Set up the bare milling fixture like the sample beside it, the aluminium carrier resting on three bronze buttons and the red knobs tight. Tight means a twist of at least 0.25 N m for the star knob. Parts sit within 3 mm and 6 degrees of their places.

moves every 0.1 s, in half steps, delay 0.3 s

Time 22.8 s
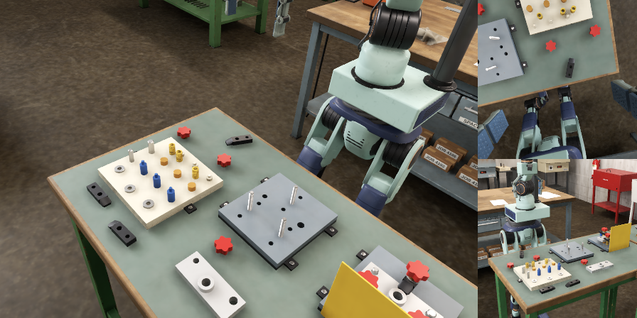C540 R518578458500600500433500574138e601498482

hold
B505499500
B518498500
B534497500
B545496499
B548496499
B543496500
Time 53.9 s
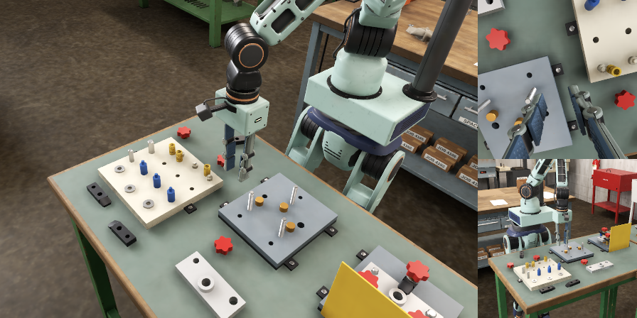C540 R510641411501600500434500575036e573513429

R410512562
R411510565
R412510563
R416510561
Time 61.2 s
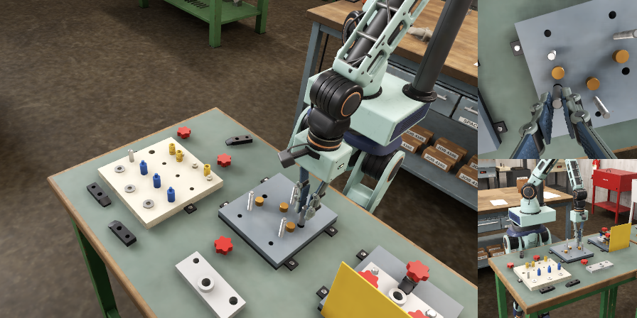C540 R550651390500600501434500575015e594514425

hold
hold
R500506500
R500514500
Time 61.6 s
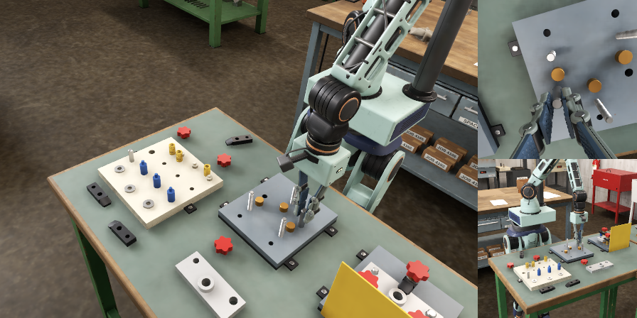C540 R550653390500600501434500575015e593514424

R500516500
R500512500
hold
hold
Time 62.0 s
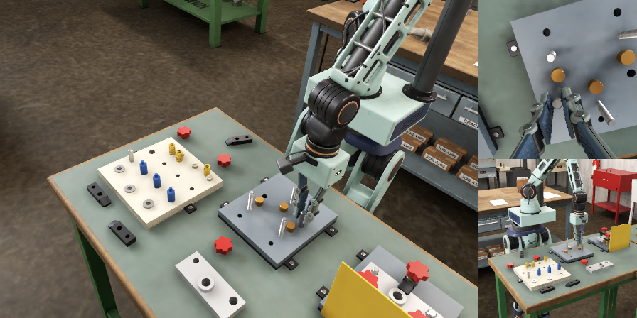C540 R550655390500600501434500575015e593515423

R500502500500500500517
hold
hold
hold
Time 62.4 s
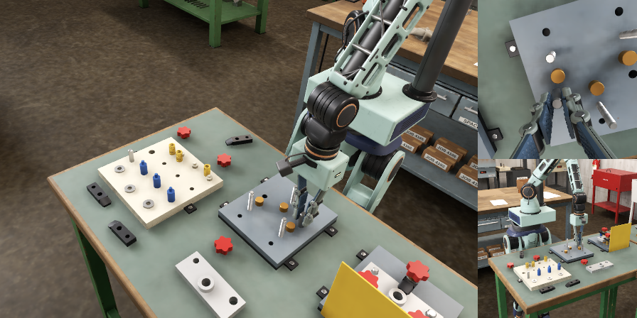C540 R550656390500600501434500575015e592516422

hold
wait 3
R500490500
R500478500
R497460501
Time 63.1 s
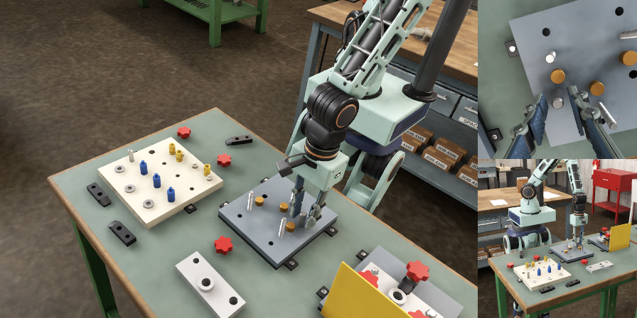C540 R550656390500600500434500575032e592516422

R491446504
R470444514
R450452524
R427470535e474494512
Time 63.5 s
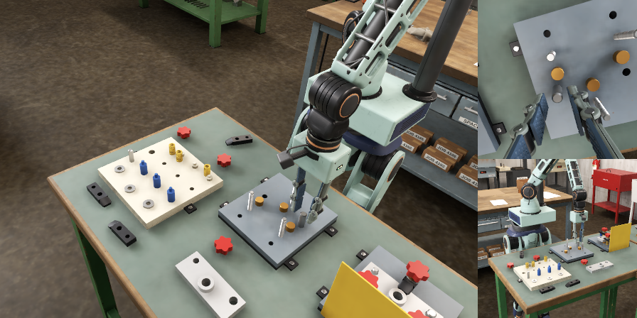C540 R549648390500600500434500575032e593512427

R410484542
R404498544
R403504545
R403506545
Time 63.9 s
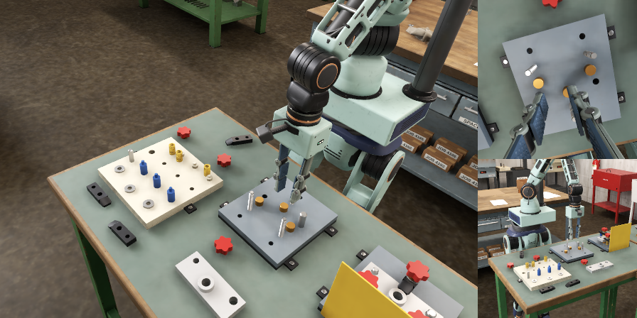C540 R537641396500600500434500575032e590509431

R403508545
R406508545
R404506544e442526486
R403506545
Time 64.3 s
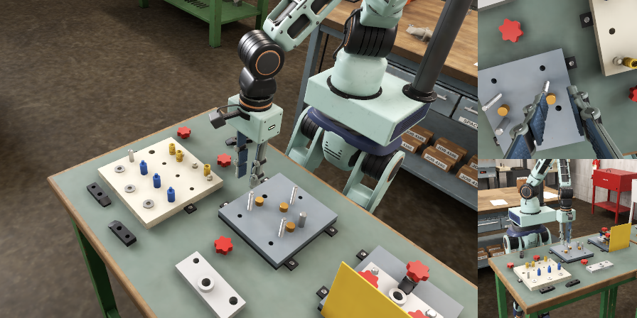C540 R516642406501600500434500575032e578512429

R406508545
R406508545
R405506546
R406506545
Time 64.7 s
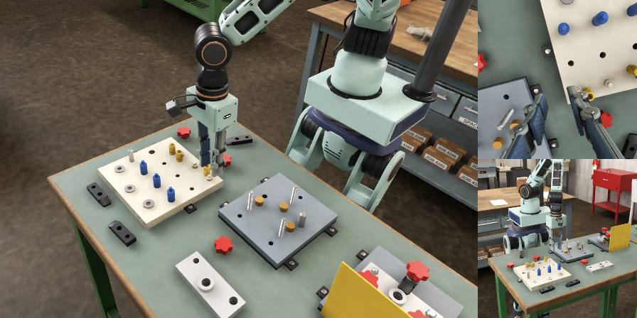C540 R495643416501600500434500575032e564517427

R403506545
R406508545e436544508
R409506544
R418506539
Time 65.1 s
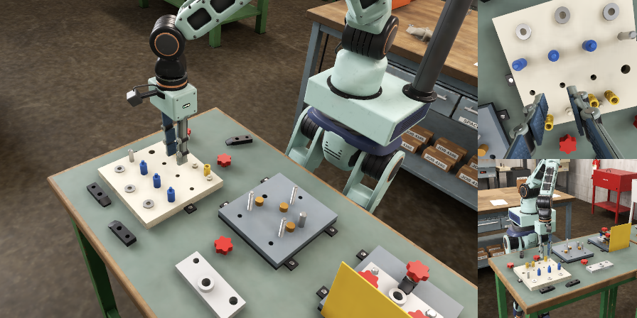C540 R474645426501600500434500575032e548524428

R427506535
R442504527
R453502521
R470502516
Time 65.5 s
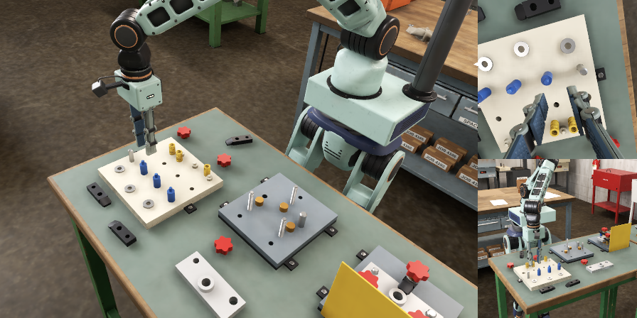C540 R453646436501600500434501575032e531537433

R482502509
R492500503
hold
R500500500
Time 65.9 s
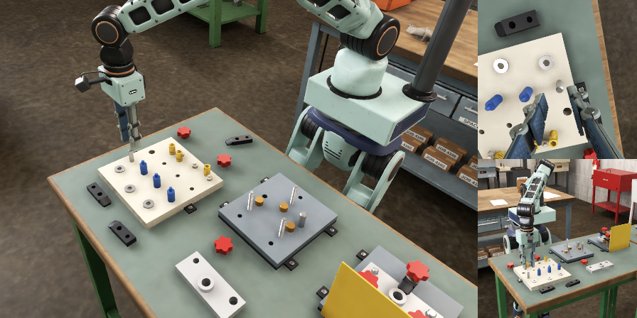C540 R446647440501600500434500575032e526541436

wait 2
R500506500
R498514499502502501500
R500526500
R500532500
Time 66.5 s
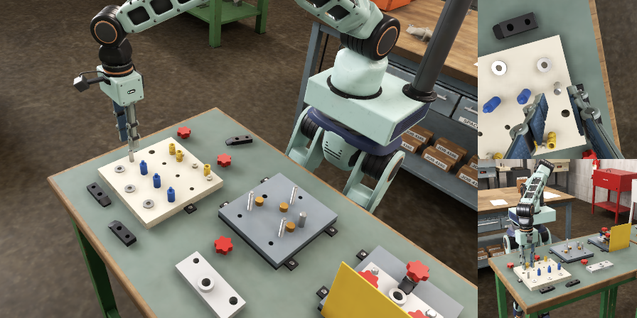C540 R445647440501600500434500575032e526541436

R500534500
R500530500
R500522500
R499514502
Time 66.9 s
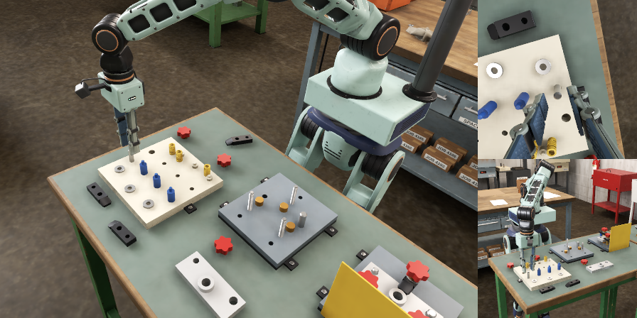C540 R445653440500600501434499575032e524544435

hold
hold
R501500498500500500468
hold
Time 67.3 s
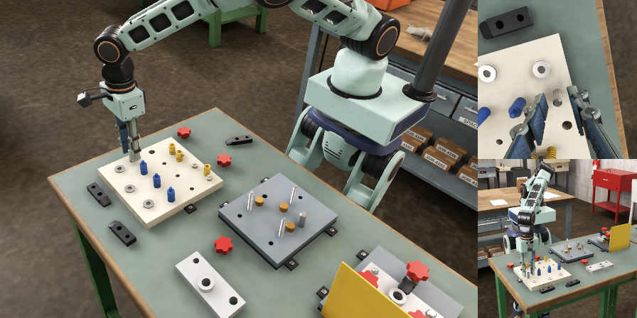C540 R445657440500600501434499575032e523546435

hold
hold
hold
hold
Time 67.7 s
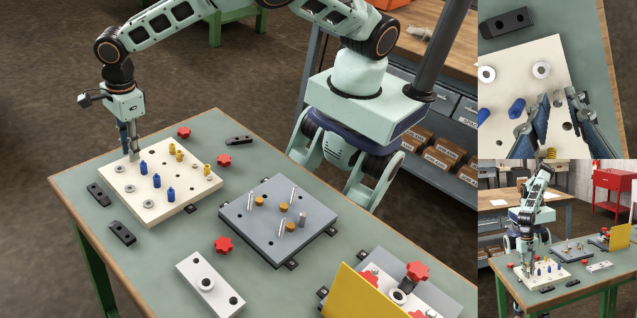C540 R445657439500600501434499575013e523546435

hold
hold
R500490500
R500478500
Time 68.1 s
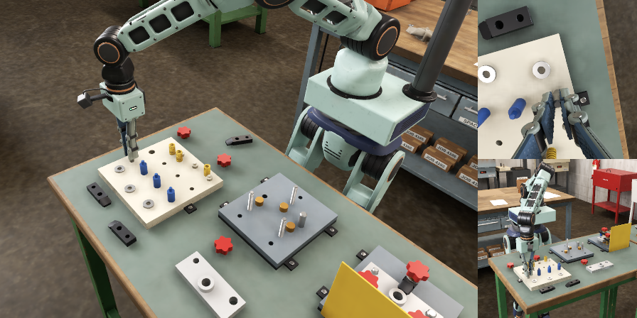C540 R445657440500600501434499575010e523546435

R502462501
R507452499e515478496
R523444494
R546446485
R572456476
